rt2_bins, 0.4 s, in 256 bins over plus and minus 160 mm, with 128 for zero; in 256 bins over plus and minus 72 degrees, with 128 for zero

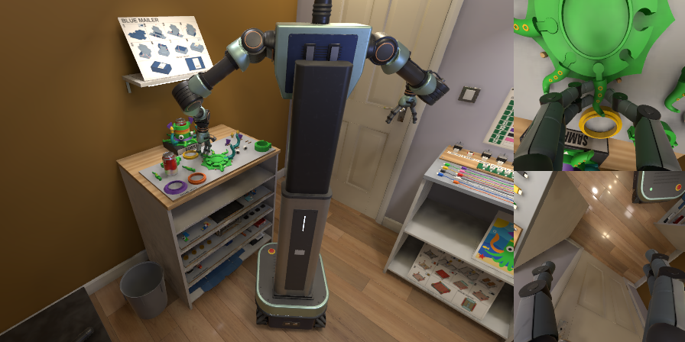R 424 -591 1078, 0 0 -100, 0 100 0, 126, tips 0 -75 146, 12 74 147, -12 74 147. L 270 533 906, 4 8 -100, -91 42 -1, 13, tips 0 15 145, 12 -14 147, -12 -15 147. Base. Camera -1016 177 1625, 84 3 -54, 5 -100 1

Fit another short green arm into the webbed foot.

0 128 128 128 128 128 128 0 128 128 128 128 128 128 128 128 128 129 129 120 122 130 128 255 128 128 128 128 128 128 128 128 128 128 128 128
